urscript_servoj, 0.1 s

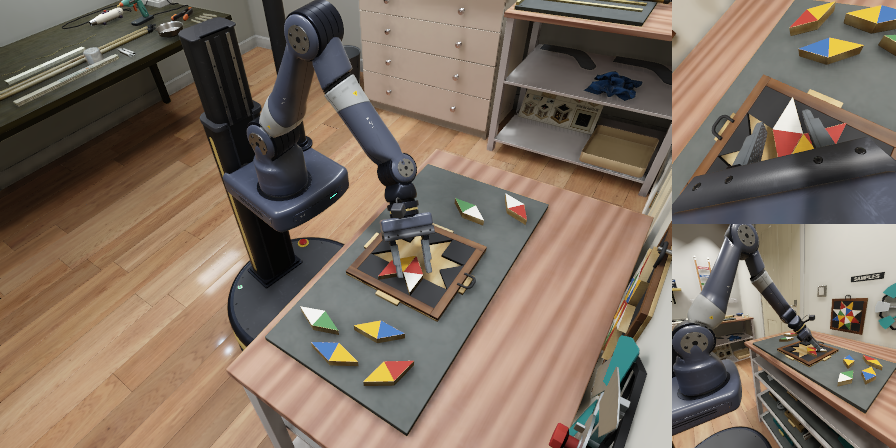R joints -9 38 102 -79 29 -67, 575 -20 56, 57 -38 -73, -57 -82 -1, 54. Torso joints 434. Base. Camera 998 -530 845, -58 43 -69, 67 74 -10
servoj([-0.1655, 0.6588, 1.7812, -1.3793, 0.4982, -1.1625])
rq_move(130)
set_torso([0.434])
set_base([0.000, 0.000, 0.0000])

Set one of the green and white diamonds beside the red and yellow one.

servoj([-0.1995, 0.6223, 1.7945, -1.3744, 0.5197, -1.1517])
rq_move(121)
set_base([0.000, 0.000, 0.0001])
